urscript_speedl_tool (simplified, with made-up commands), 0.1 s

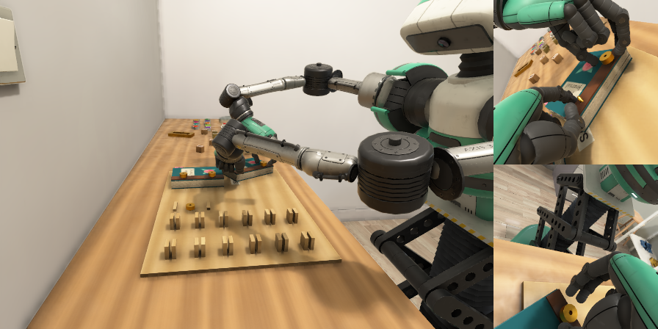R 64 276 865, 6 100 -4, 92 -7 -39, 30, tips 15 24 124, 24 69 126, 6 70 125, -10 40 66, -21 39 59. L -24 308 765, -1 96 26, 5 26 -96, 0, tips 33 -78 95, 29 -110 121, 5 -40 64, -10 -37 58, -22 -38 54. Base. Camera 330, 1 32 95, 100 -3 0

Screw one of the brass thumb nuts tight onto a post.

right: speedl(in_tool([0.000, -0.001, 0.005, 0.00, 0.00, 0.00]), a=5)
right: rq_move(174)
right: set_thumb([0.000, 0.000, 0.000])
right: set_index([0.000, 0.000, 0.000])
right: set_middle([0.000, 0.000, 0.000])
right: set_ring([0.000, 0.000, 0.000])
right: set_little([0.000, 0.000, 0.000])
left: speedl(in_tool([0.000, 0.000, 0.000, 0.00, 0.00, 0.00]), a=5)
left: rq_move(255)
left: set_thumb([0.000, 0.000, 0.000])
left: set_index([0.000, 0.000, 0.000])
left: set_middle([0.000, 0.000, 0.000])
left: set_ring([0.000, 0.000, 0.000])
left: set_little([0.000, 0.000, 0.000])
set_base([0.000, 0.000, 0.00])
